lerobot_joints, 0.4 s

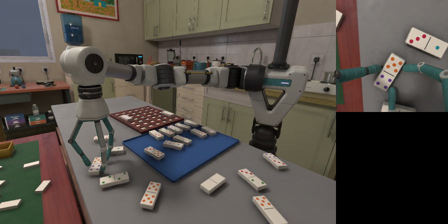R joints 103 37 -68 35 -108 102 45, 770 -404 23, 0 0 -100, -65 76 0, 47, tips 0 -30 199, 26 15 199, -26 15 199. Torso joints 179. Base. Camera 1035 11 330, -80 -52 -30, -55 84 2
{"j1.pos": 103.4, "j2.pos": 37.2, "j3.pos": -68.4, "j4.pos": 35.1, "j5.pos": -108.2, "j6.pos": 102.0, "j7.pos": 45.5, "grip.pos": 27, "thumb_x.pos": 0.0, "thumb_y.pos": -29.9, "thumb_z.pos": 199.0, "index_x.pos": 26.1, "index_y.pos": 15.0, "index_z.pos": 199.5, "middle_x.pos": -26.0, "middle_y.pos": 15.0, "middle_z.pos": 199.2, "t1.pos": 178.6, "forward.pos": 0.0, "left.pos": 0.0, "turn_left.pos": 0.0}

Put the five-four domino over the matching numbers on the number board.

{"j1.pos": 102.8, "j2.pos": 37.6, "j3.pos": -68.4, "j4.pos": 35.8, "j5.pos": -108.1, "j6.pos": 101.6, "j7.pos": 45.8, "grip.pos": 26, "thumb_x.pos": 0.0, "thumb_y.pos": -28.0, "thumb_z.pos": 199.0, "index_x.pos": 24.1, "index_y.pos": 14.0, "index_z.pos": 199.5, "middle_x.pos": -24.0, "middle_y.pos": 14.0, "middle_z.pos": 199.1, "t1.pos": 178.6, "forward.pos": 0.0, "left.pos": 0.0, "turn_left.pos": 0.0}
